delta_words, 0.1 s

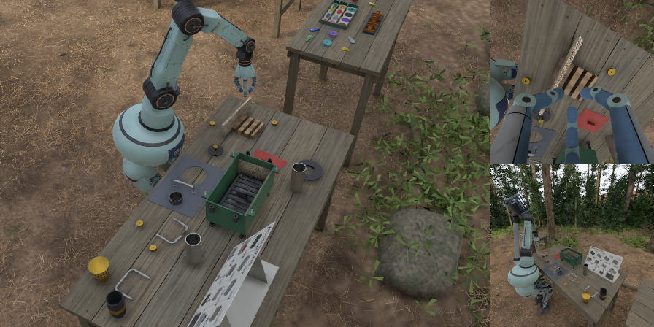R 65 1386 1838, 6 100 -5, 85 -8 -52, 30, tips 0 -23 147, 20 12 147, -20 12 147. Base. Camera 1575, 3 71 70, 100 -5 0

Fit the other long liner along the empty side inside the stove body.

R right 1 tipaway 0 open 1i499499500m500500500 B500500500
